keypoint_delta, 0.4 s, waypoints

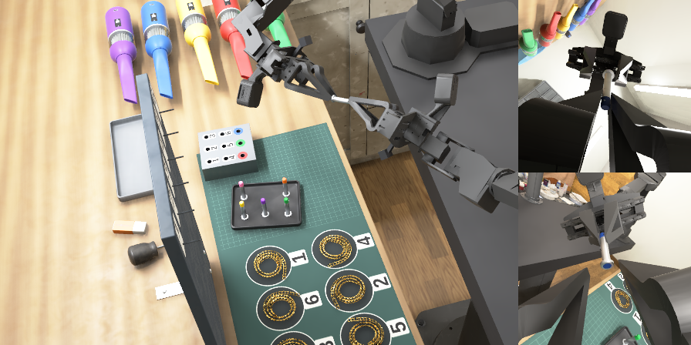R 26 816 813, 67 26 -70, -37 -70 -61, 30. L 75 806 788, -75 -12 65, -38 -73 -57, 7. Camera 989, -9 78 62, 99 11 0

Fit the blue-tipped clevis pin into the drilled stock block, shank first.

R508499494498498497496498498 L500500500502505504497495496
